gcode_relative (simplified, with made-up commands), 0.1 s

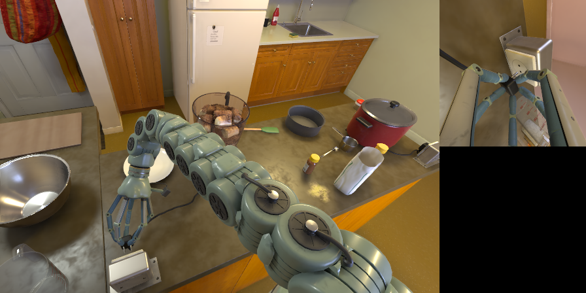R 507 -218 80, 8 68 -73, 74 45 50, 32, tips 0 -24 191, 17 -5 191, 11 15 191, -14 20 192, -20 -6 191. Camera 271 28 755, -2 -71 -70, -99 -7 10

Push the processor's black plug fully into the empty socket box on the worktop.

G91 G1 X-0.8 Y2.0 Z-2.0 A0.2 B0.3 C0.2 S16.7
